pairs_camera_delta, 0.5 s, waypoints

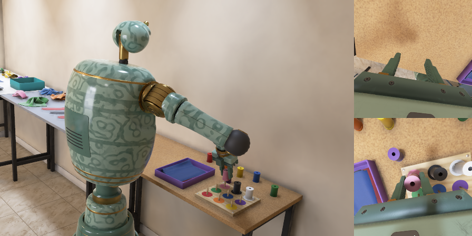R 226 256 1670, 16 85 50, 70 26 -67, 32. L -240 8 2043, -7 96 28, 76 23 -61, 60. Base. Camera 754, 8 -96 -28

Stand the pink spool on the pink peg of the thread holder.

R: position x=-2 y=+23 z=+7 grip=-5 | L: position x=+0 y=+0 z=+0
